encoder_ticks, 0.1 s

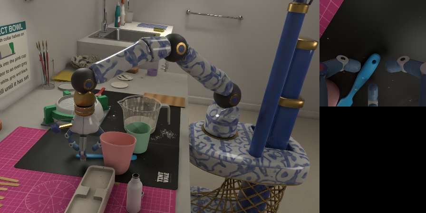R joints -27 49 14 64 -11 69 118, 547 331 19, 0 0 -100, 21 -98 0, 46, tips 0 -31 133, 27 15 132, -27 16 132. Torso joints 379. Base. Camera 294 1059 549, 3 -91 -41, -99 -8 10
1743,2602,2209,2773,1920,2830,3394,46,0,-31,133,27,15,132,-27,16,132,379,0,0,2048

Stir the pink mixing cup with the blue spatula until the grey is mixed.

1742,2607,2207,2775,1919,2823,3396,46,0,-31,133,26,16,132,-27,16,132,379,0,0,2048
